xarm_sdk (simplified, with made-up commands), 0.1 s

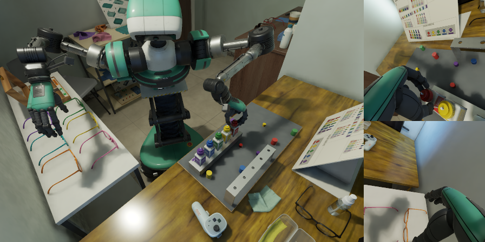R 444 -398 277, 0 0 -100, 100 0 0, 96, tips 15 -12 123, 21 106 124, 4 106 125, -13 107 122, -28 104 102. L 475 253 121, 0 -1 -100, -9 -100 1, 31, tips 15 -24 124, 24 -70 125, 6 -70 125, -10 -41 65, -21 -39 60. Base. Camera 987 -66 706, -70 12 -70, 22 97 -5
right.set_servo_cartesian([443.6, -398.3, 277.0, -180.0, 0.0, 90.0])
right.set_gripper_position(850)
right.move_thumb(15.0, -12.0, 123.1)
right.move_index(21.1, 105.6, 124.2)
right.move_middle(4.0, 106.3, 125.3)
right.move_ring(-12.5, 106.7, 121.6)
right.move_little(-28.1, 104.4, 102.2)
left.set_servo_cartesian([474.9, 253.5, 120.7, 179.5, 0.1, -5.0])
left.set_gripper_position(273)
left.move_thumb(15.3, -24.2, 123.8)
left.move_index(23.6, -70.0, 125.3)
left.move_middle(6.3, -70.0, 125.0)
left.move_ring(-10.0, -40.7, 65.5)
left.move_little(-21.1, -39.1, 59.5)
base.move(0.0, 0.0, 0.0)

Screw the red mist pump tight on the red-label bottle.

right.set_servo_cartesian([443.6, -398.3, 276.8, -180.0, 0.0, 90.0])
left.set_servo_cartesian([473.6, 254.0, 120.3, 179.6, 0.2, -4.8])
left.set_gripper_position(257)
left.move_thumb(15.4, -25.6, 123.8)
left.move_index(23.6, -67.5, 125.3)
left.move_middle(6.3, -67.5, 125.0)
left.move_ring(-10.0, -40.8, 65.6)
left.move_little(-21.2, -39.2, 59.3)
base.move(-0.1, 0.0, 0.0)
